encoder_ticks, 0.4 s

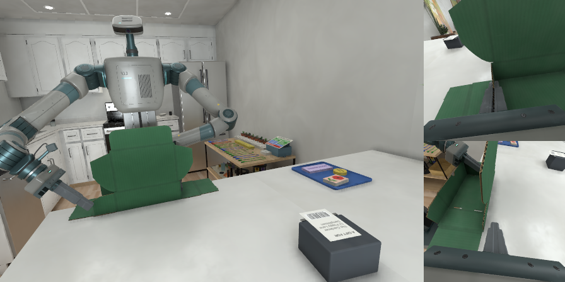R joints 46 39 -48 72 95 -74 -73, 673 -224 992, 3 66 -75, 100 -5 0, 0. L joints 48 30 -99 111 -17 -82 -81, 608 86 958, 86 -4 -50, -5 -100 0, 2. Torso joints 928. Base. Camera 1424 -57 1325, -92 33 -22, 35 93 -6
2572,2489,1498,2863,3126,1211,1220,0,2595,2385,922,3316,1857,1118,1123,2,928,0,0,2048

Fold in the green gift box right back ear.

2525,2520,1461,3041,2981,1312,1346,0,2595,2384,921,3317,1856,1117,1122,0,928,0,0,2048
